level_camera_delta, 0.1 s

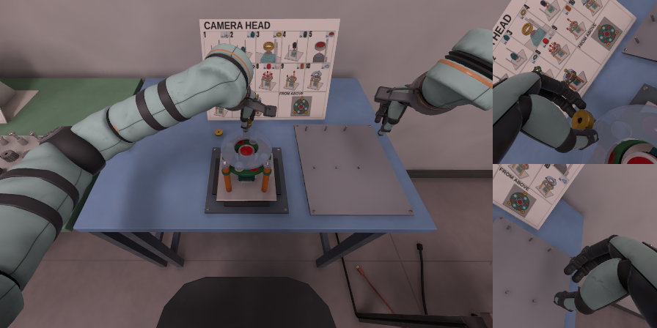R 286 306 317, 0 100 0, 35 0 94, 23, tips 13 22 105, 20 57 105, 5 57 105. L 1 359 383, 0 100 -1, -23 -1 -97, 27, tips 15 -19 105, 21 -58 106, 5 -58 105. Base. Head 0 48. Camera 509, 0 82 58, 100 0 0

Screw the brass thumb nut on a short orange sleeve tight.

R500500500t500500500i500501500m500501500 L500500500500500500513t498505500i499494500m500492500 B500500500 E500500
